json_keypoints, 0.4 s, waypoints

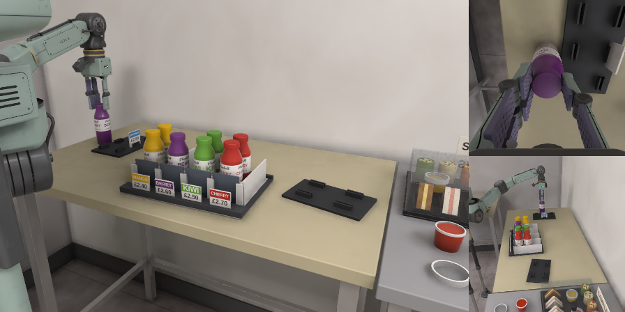R 748 323 988, 1 0 -100, 4 -100 0, 33. Base. Camera -127 -595 1241, 85 41 -34, 44 -90 1
{"arm": {"points": [747.1, 322.5, 1108.2, 746.6, 349.4, 988.2, 748.9, 296.0, 988.1]}, "base": [0.0, 0.0, 0.000]}

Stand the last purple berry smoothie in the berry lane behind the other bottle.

{"arm": {"points": [747.0, 305.6, 1142.3, 746.7, 329.6, 1022.3, 748.8, 281.8, 1022.2]}, "base": [0.0, -0.1, 0.000]}
